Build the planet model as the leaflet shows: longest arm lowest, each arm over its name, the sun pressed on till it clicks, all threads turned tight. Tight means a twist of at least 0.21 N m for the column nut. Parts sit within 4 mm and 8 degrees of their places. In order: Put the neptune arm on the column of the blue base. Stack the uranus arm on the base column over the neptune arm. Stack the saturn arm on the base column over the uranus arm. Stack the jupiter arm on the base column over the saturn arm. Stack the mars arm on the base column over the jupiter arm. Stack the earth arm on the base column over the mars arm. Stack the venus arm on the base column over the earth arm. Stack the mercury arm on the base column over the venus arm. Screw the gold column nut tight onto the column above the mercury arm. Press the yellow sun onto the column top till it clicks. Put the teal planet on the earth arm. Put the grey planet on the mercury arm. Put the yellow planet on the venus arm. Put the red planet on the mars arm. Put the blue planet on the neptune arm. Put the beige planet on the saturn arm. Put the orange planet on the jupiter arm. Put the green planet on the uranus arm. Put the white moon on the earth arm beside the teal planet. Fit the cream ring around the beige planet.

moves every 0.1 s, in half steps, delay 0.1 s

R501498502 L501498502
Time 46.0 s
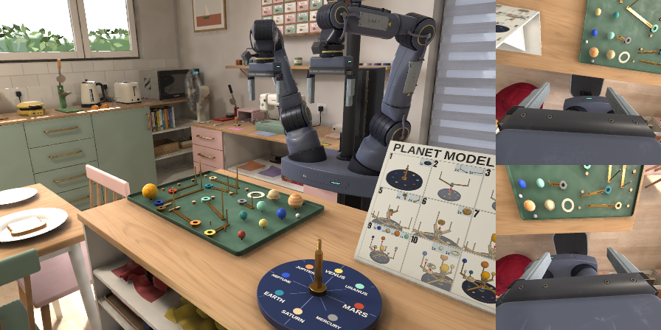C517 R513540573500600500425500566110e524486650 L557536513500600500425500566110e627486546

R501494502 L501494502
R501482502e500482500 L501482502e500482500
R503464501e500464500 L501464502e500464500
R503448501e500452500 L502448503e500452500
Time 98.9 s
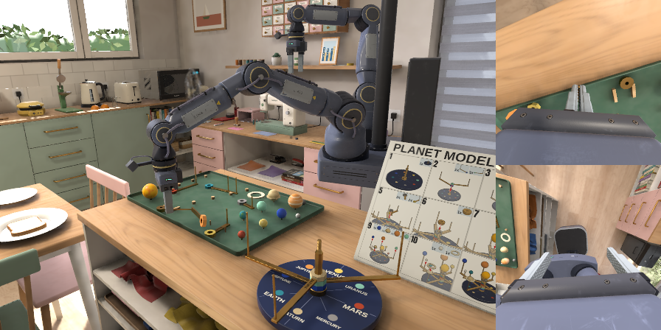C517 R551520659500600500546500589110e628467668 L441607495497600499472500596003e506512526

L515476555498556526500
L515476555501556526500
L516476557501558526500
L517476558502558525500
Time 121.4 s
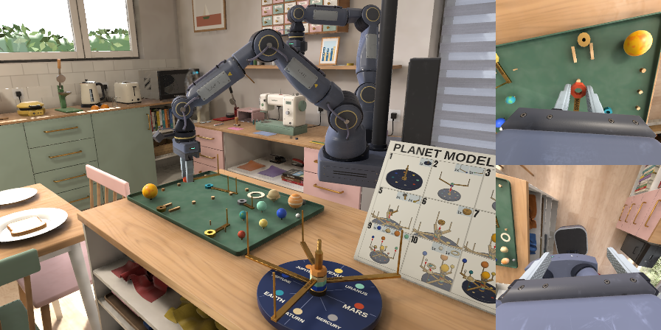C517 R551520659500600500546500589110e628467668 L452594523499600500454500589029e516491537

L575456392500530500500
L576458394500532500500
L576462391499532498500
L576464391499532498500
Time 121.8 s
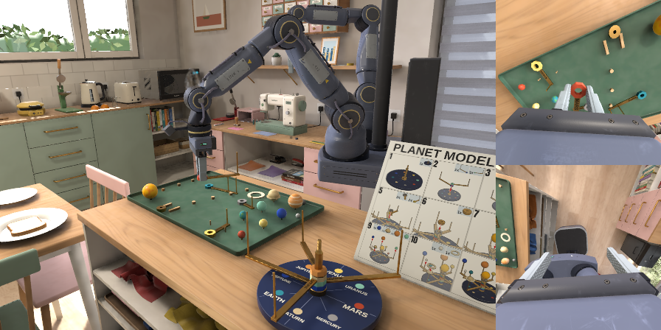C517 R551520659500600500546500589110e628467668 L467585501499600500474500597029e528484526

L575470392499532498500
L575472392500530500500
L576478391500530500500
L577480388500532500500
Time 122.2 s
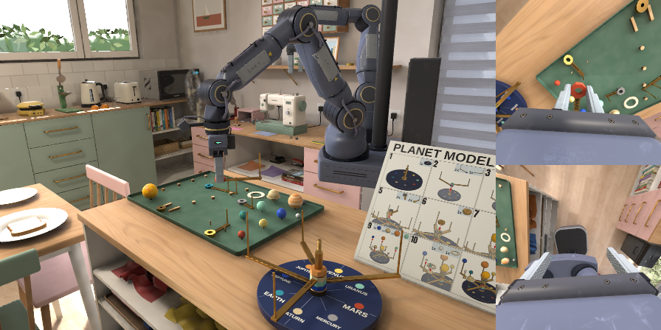C517 R551520659500600500546500589110e628467668 L482580478500600501496499600029e536481519

L578484390500534500500
L578486390498532501500
L578490390498532501500
L576494391497532499500
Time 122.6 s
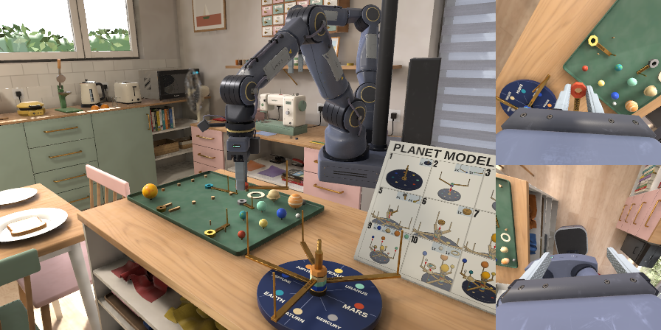C517 R551520659500600500546500589110e628467668 L498578456499600500519500598029e540483511

L579498387499534498500
L580500386500534500500
L579502387500532500500
L577502388498532501500
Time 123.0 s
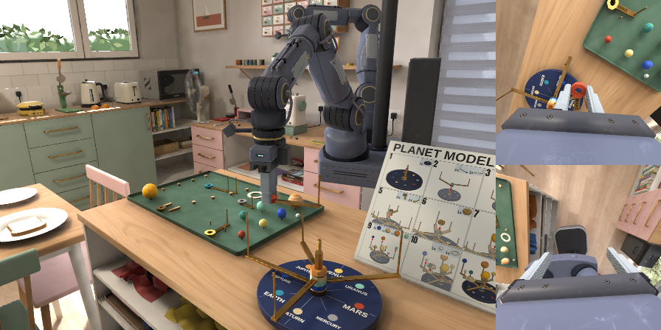C517 R551520659500600500546500589110e628467668 L514578432500600501541499591029e542491499

L578502390498532501500
L578502390498532501500
L565502411498526501500
L548502434498520501500
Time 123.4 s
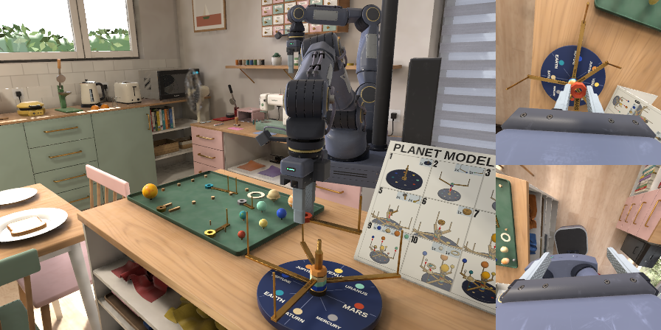C517 R551520659500600500546500589110e628467668 L529579411500600501559500581029e548504485

L527498465497512499500
L509498489
hold
hold
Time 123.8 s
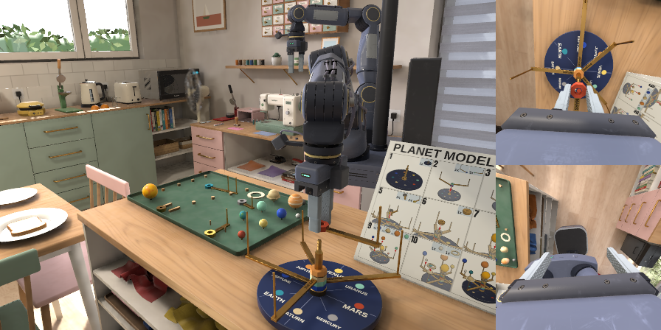C517 R551520659500600500546500589110e628467668 L532579406500600500564500577029e549508482

hold
hold
hold
L499498503
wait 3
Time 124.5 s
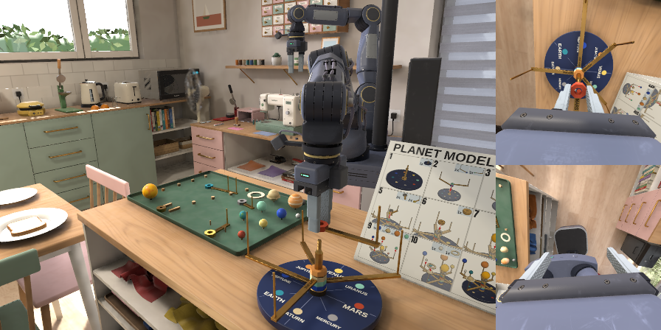C517 R551520659500600500546500589110e628467668 L532579406500600500563500577029e549508482

L504518502
L504538502502498499500
L502550503
L500544500500500500500
L501540502
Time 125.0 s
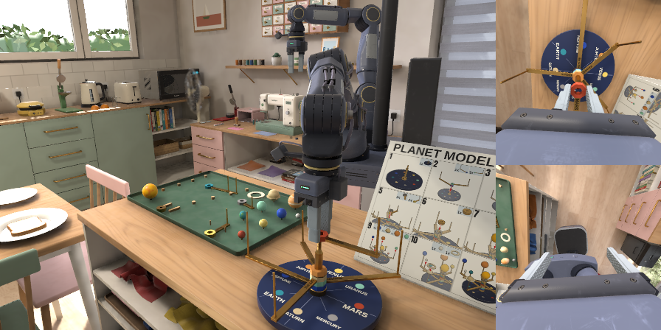C517 R551520659500600500546500589110e628467668 L532586406501600501563499578029e549511481

L501540502
L501546502
L501548502
L501540502
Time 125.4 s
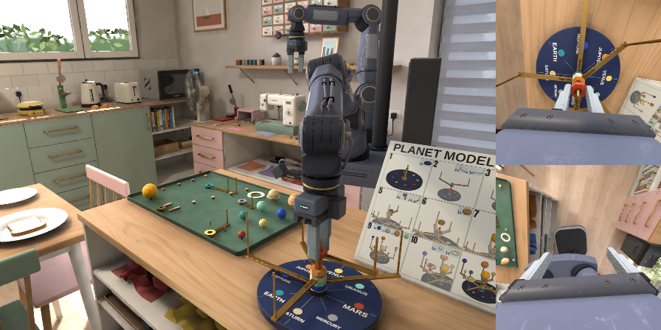C517 R551520659500600500546500589110e628467668 L532596406500600500563499578029e548515479

L501530502
L501516502
hold
hold
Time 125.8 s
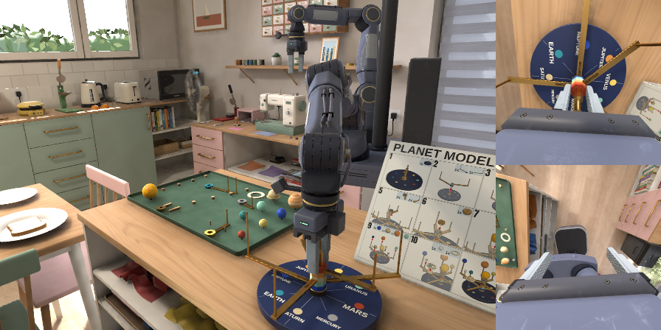C517 R551520659500600500546500589110e628467668 L532601406500600500563500578029e548517479

hold
L501498502
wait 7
L501498502500500500510
hold
hold
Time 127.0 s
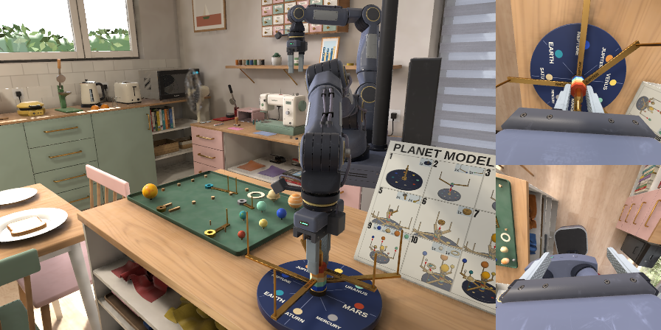C517 R551520659500600500546500589110e628467668 L532601406500600500563499578029e548517479

hold
hold
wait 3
L503468501
L501438504
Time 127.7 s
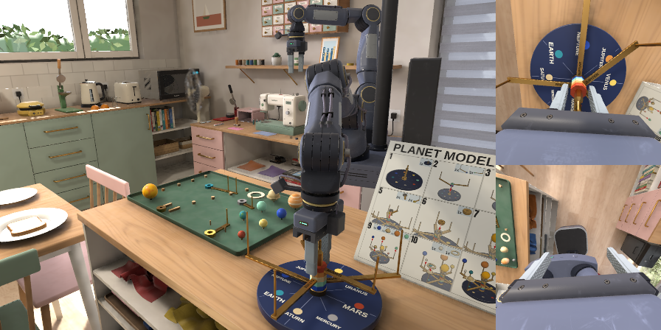C517 R551520659500600500546500589110e628467668 L532601406500600501563499578039e548516479

L494414513
L486416526
L472434548
L459462568499498498500
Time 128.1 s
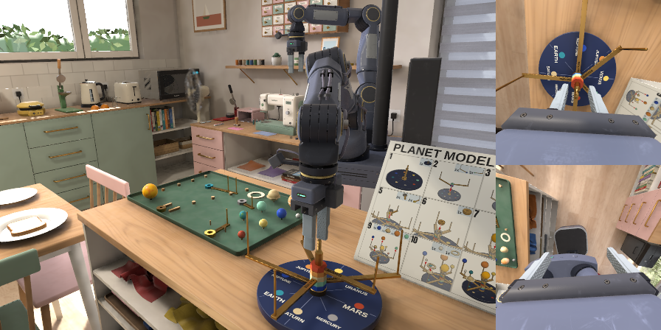C517 R551520659500600500546500589110e628467668 L530584410500600500563500578039e547505485

L441488592498498497500
L435506604498498497505
L431516609498498497500
L431516609498498497500
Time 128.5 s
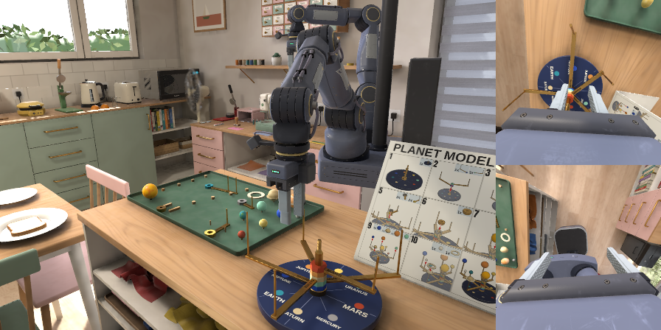C517 R551520659500600500546500589110e628467668 L517583428502600499562500578039e542492498

L429516610498498497500
L430516612498498497500
L433518612498498497500
L436518613498498497500
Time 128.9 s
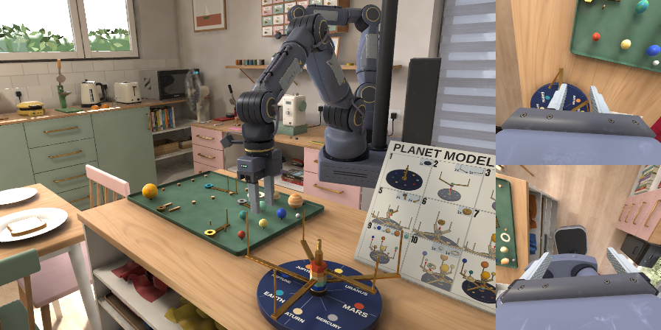C517 R551520659500600500546500589110e628467668 L503587451505600496561500579044e538486508

L442516611
L442516615499498498500
L446518618498498497500
L449518618498498497500
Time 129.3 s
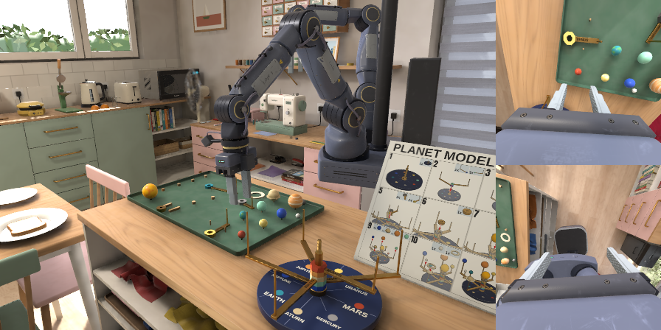C517 R551520659500600500546500589110e628467668 L490591474507600495560500580044e534484516

L452516616498498497500
L455516617498498497500
L459516622498498497500
L461518622
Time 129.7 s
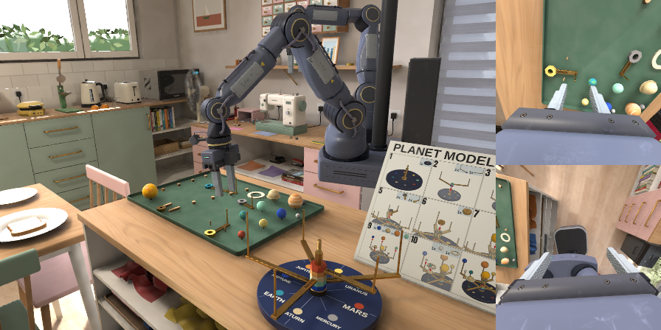C517 R550520659500600500546500589110e628467668 L480595498510599493559500581044e528484525

L464516623499498498500
L465518624498498497500
L468516625498498497500
L469516627498498497500
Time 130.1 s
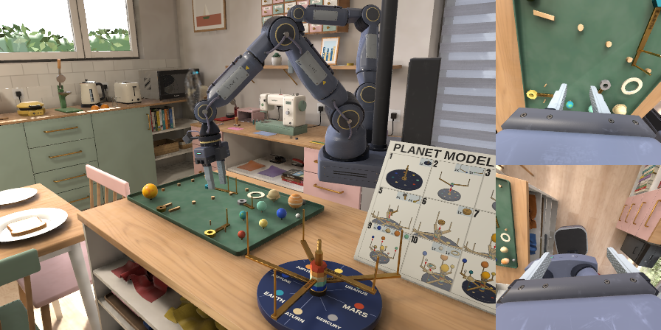C517 R551520659500600500546500589110e628467668 L472599523512599491558500582044e520487535

L471516625498498497500
L472518627498498497500
L471518625
L473516622501498497500
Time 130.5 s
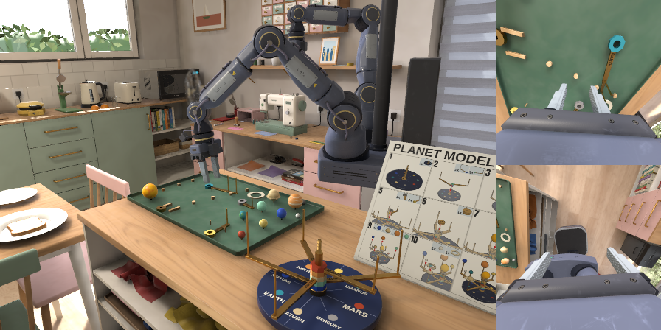C517 R551520659500600500546500589110e628467668 L465602549515598489556500583044e513493548

L477514602
L484510573499498498500
L493504541
hold
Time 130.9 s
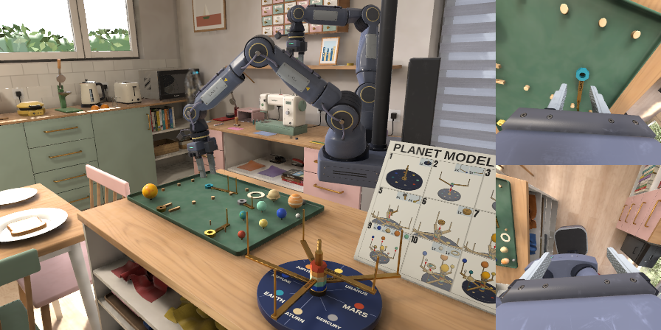C517 R551520659500600500546500589110e628467668 L460605568517598489555500583044e509498558

L500498500
hold
hold
hold
